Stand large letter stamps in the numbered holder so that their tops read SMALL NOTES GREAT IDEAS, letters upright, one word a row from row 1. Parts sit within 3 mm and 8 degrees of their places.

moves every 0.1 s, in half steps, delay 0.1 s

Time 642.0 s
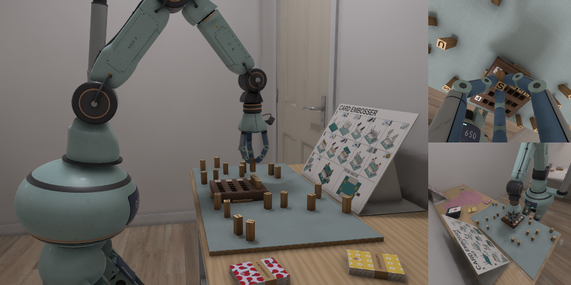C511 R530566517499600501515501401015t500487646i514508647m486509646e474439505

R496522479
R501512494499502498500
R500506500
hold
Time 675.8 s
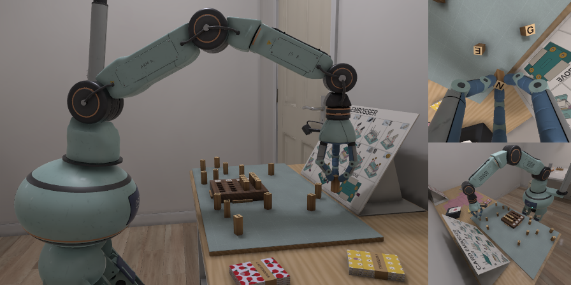C511 R577564466500600500599500516015t500485646i515508646m487507647e500470480

R399486580501582502500
R398496581501584502500
R396500583501586502500
R396500583501586502500
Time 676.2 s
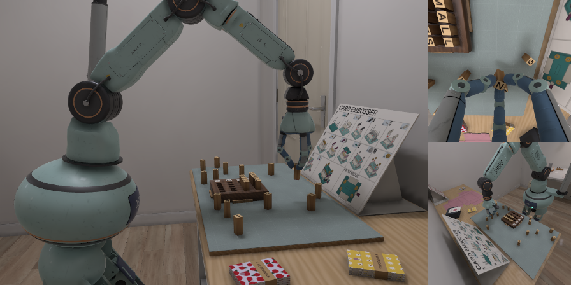C511 R555561484500600500590500456015t500485646i515508646m487507647e486449489

R394500584501586502500
R398500581501584502500
R401500579501582502500
R415500568501570502500
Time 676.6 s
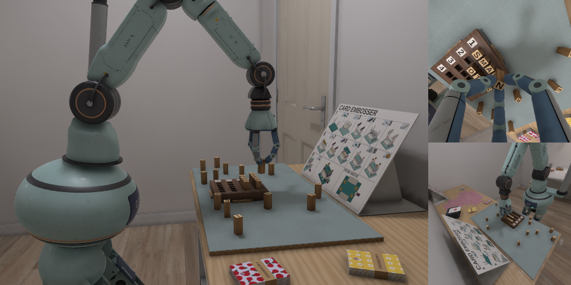C511 R532561503500600499545499411015t500485646i515508646m487507647e473438497

R435502551501554502500
R463508531501534502500m506499497
R485516514501516502500
R498530504
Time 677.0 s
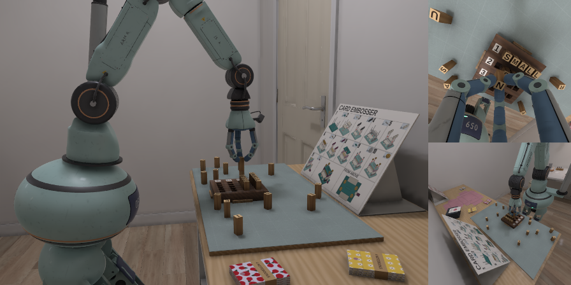C511 R520562512500600499512499401015t500486646i515508646m487507646e465433501

R500538500
R500534500
R500522500
R500510500
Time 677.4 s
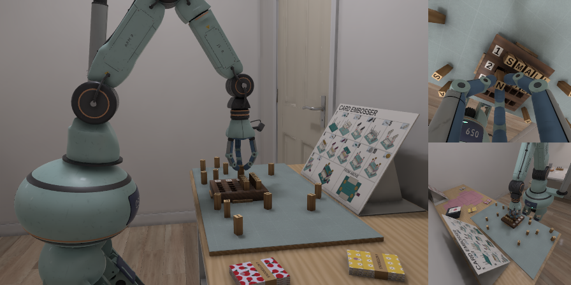C511 R520569512499600499511500401015t500486646i515508646m487508646e470436502

hold
hold
hold
R500500500499504498500
R499502503497512495500
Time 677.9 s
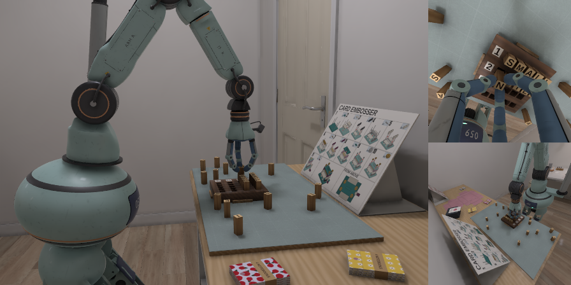C511 R520570512499600500511500401015t500486646i515508646m487508646e471437502

R499504503496514493500t500502500i493498497
R498508501
R500510500
R500512500t500502499i494498497
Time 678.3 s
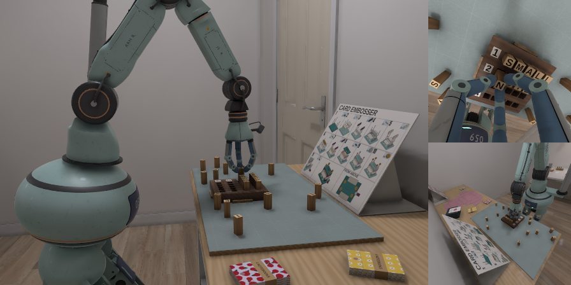C511 R520571513502600497504497400015t500485646i515508646m487508646e471437503

R500510500
R500510500
R500510500
R500512500
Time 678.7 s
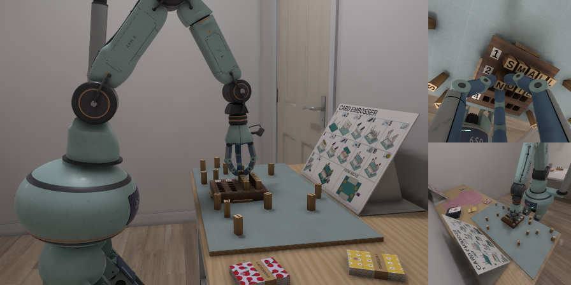C511 R520573513502600497504497400015t500486646i515508646m487508646e472438503

R500510500
hold
hold
hold
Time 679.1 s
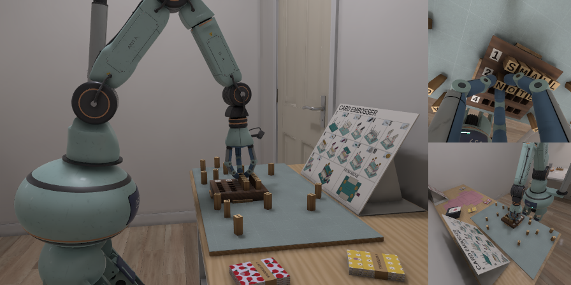C511 R520575513502600497504497400015t500486646i515508646m487508646e474439504

Rt500501500i497499499m503499499
R499498498t500500501i499500500m501500500
R497492499t500498500i502501500m498501500
R499482498t500496500i503502500m497502500
R503476493500498500500
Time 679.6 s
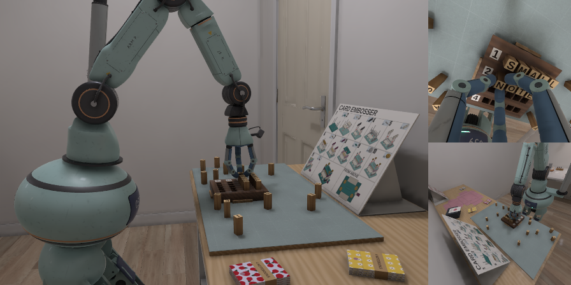C511 R520574513502600497504497400018t500484647i516509646m485508647e473438504

R506474484500494500500t500497500
R515480460501484502500t500498500i499500500m499501500
R525490435501472502500i499500500m499501500
R534498412499464503500t500499500
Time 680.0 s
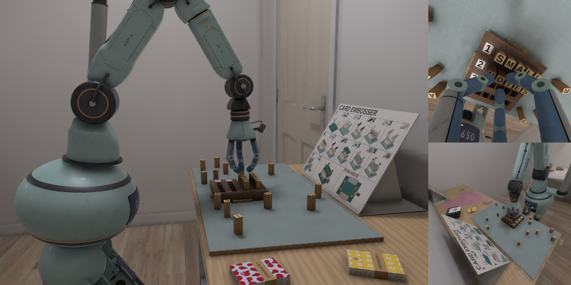C511 R522569506502600498513498401023t500480647i518510646m483510647e470436501

R538500403499462503500
R541500396499458503500i501500500
R537500401499460503500
R533506410501464502500
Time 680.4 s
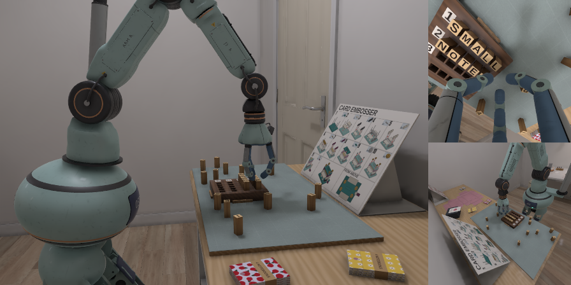C511 R530569485500600499542499409024t500480647i517510646m483510647e474439492

R528508425501468502500
R519510448500478500500
R508510476498490501500
R504506491
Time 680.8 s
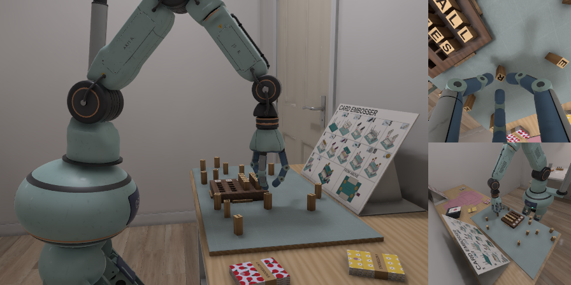C511 R535571471499600501559501419025t500480647i518510646m483510647e479443484

hold
hold
hold
R499512503502498499500
R499524503
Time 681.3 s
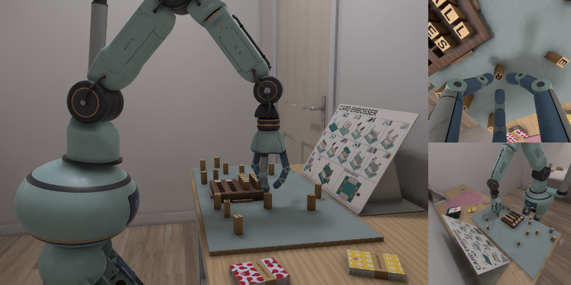C511 R535571470499600500559501419025t500480647i518510646m483510647e480444484

R500526500499498498500
R500524500t500505500i496498500m504497500
R498516501
R500508500t500505500m504497500
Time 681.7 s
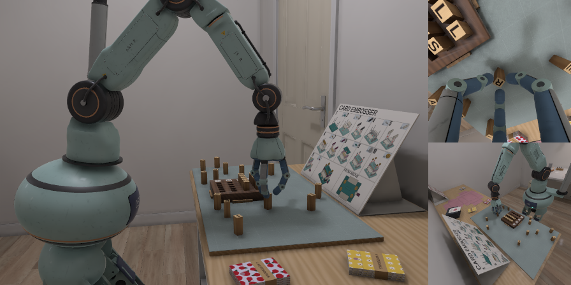C511 R535577470500600500561500420023t500481647i518510646m483510647e483446483

Rt500505500i496498500m505497500
Rt500502499i498499499m503499499
Rt500504497i494497497m506497496
R500498500m506497496
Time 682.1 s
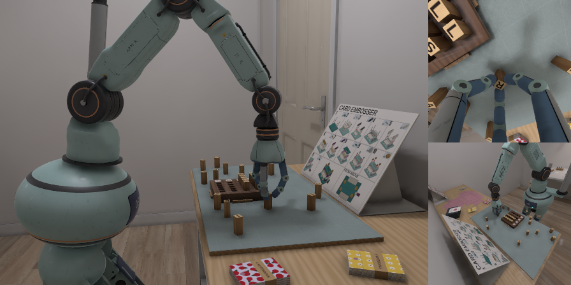C511 R535578470500600500561500420016t500486647i515509647m486508648e483447483

R500486500t500503498
R501468502500498500500
R497450507500488500500
R491440515500470500500t500503499
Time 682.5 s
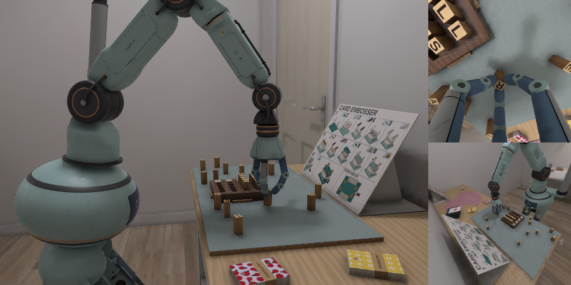C511 R535574470500600500561500421015t500486646i515508646m486507646e481445484

R480444529500442500500
R472458542499416503500
R467474549499398503500
R463488554499388503500
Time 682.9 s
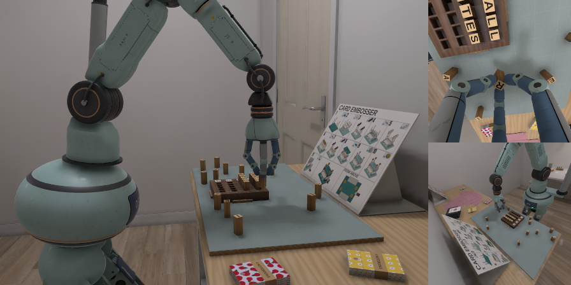C511 R532563476500600500588500452015t500486646i515508646m486507646e472437487

R463496554501386502500
R464500556501386502500
R464500556501384502500m506499497
R464500556501384502500
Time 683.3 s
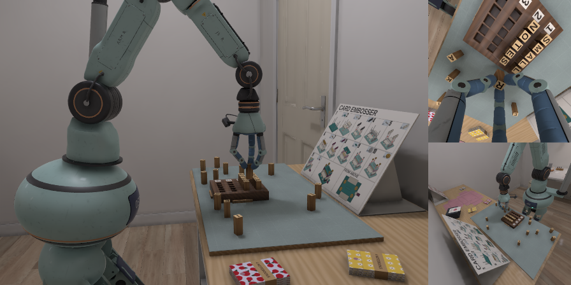C511 R524561488499600500594501535015t500486646i515508646m486507646e467433492

R464504556500386500500
R465508553502390499500
R469518548501400502500
R474528540501416502500
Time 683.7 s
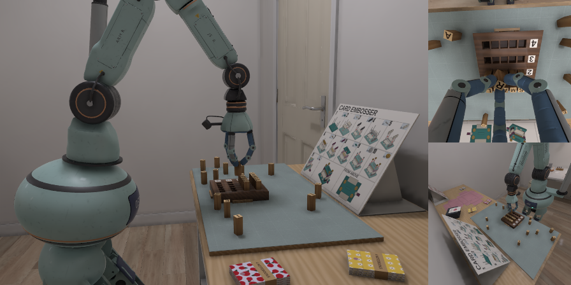C511 R516562500500600499534501594015t500486646i515508646m487508646e462431497

R484532527501444502500
R491530513501472502500
R498520504502490499500
R498512501
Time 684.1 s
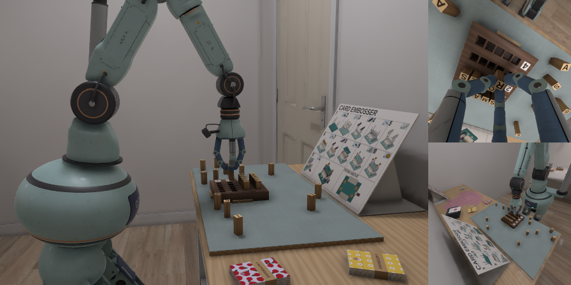C511 R512568507498600500490500599015t500486646i515508646m487508646e465433499

hold
hold
Rt500502499i493498497m506498498
hold
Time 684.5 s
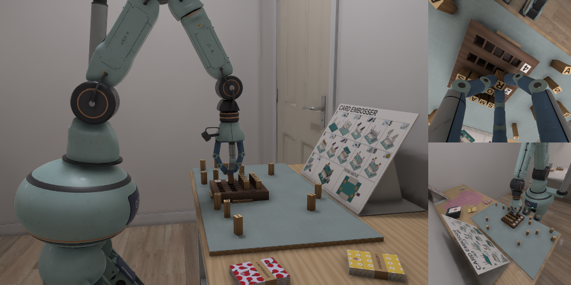C511 R512570507499600500489500599015t500486646i515508646m487508646e466434499

R501500497
R502502496502502506500
R502504496505504511500
R503508498
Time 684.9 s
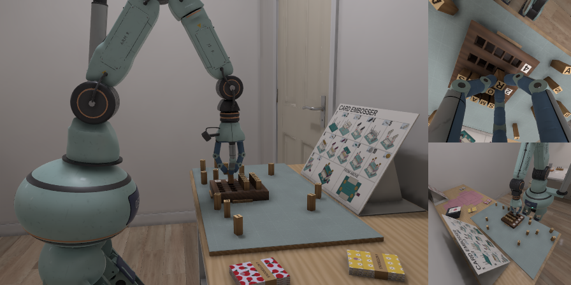C511 R512570506498600501490499599015t500486646i514508646m486508646e467434499

R502510499
R500510500
R500510500
R500512500
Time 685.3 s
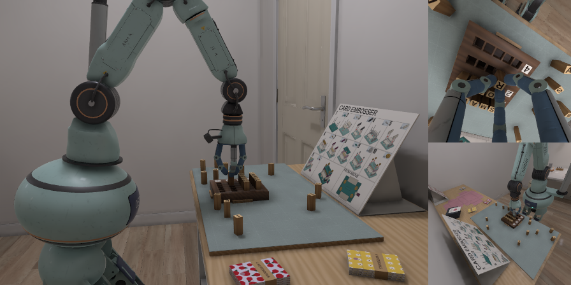C511 R512572506494600502491497600015t500486646i514508646m486508646e470436499

R500512500
R500510500
R500510500
Rt500502500
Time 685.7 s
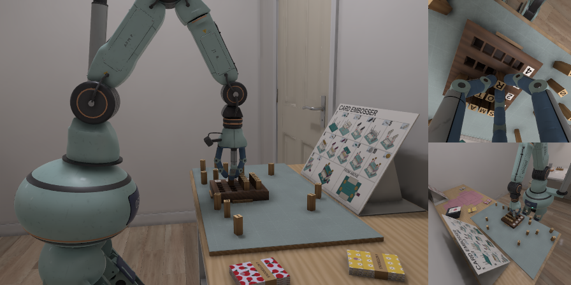C511 R512574506494600502491497600015t500486646i514508646m486508646e471437499

hold
hold
Rt500502499
hold
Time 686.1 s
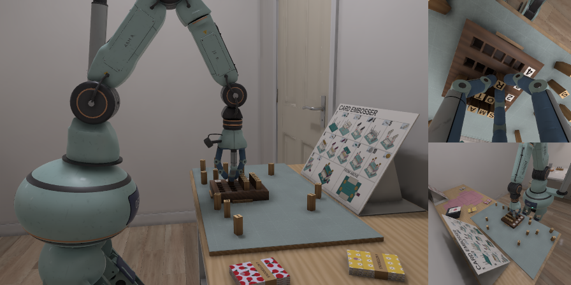C511 R512575506495600502491497600015t500486647i515508646m487508646e472437499

Rm506499498
hold
hold
Rt500501500i496499499m503499499
R497500499t500501500i499500500m501500500
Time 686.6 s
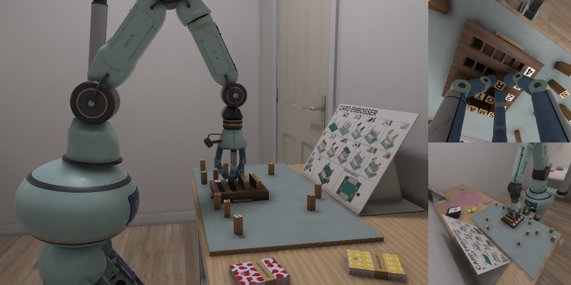C511 R512575506495600502491497600015t500486646i515508646m487508647e472437499

R497492499t500498500i502501500m498501500
R500482500t500496500i503502500m497502500
R507476496499504503500
R516474488499510503500t500497500m498501500
